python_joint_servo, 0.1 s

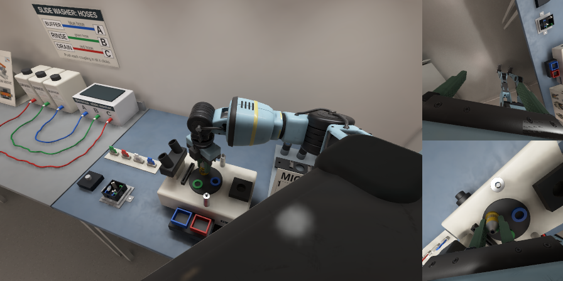R joints 70 43 -71 96 -112 90 127, 469 -245 123, 0 0 -100, -98 -20 0, 25. L joints 112 68 -76 120 107 -108 56, 349 326 405, 0 -1 -100, 0 -100 1, 110. Torso joints 505. Base. Head -32 44. Camera 100 -43 654, 61 -38 -69, -53 -85 0
right.servo_j([1.226, 0.753, -1.237, 1.675, -1.956, 1.567, 2.224])
right.gripper.move(0.025)
left.servo_j([1.963, 1.187, -1.330, 2.102, 1.871, -1.893, 0.972])
left.gripper.move(0.110)
torso.move(0.505)
base.move(0.000, 0.000, 0.000)
head.move(-0.559, 0.768)

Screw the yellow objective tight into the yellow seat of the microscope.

right.servo_j([1.209, 0.751, -1.206, 1.680, -1.968, 1.579, 2.642])
right.gripper.move(0.017)
left.servo_j([1.965, 1.188, -1.328, 2.103, 1.872, -1.894, 0.972])
head.move(-0.561, 0.770)
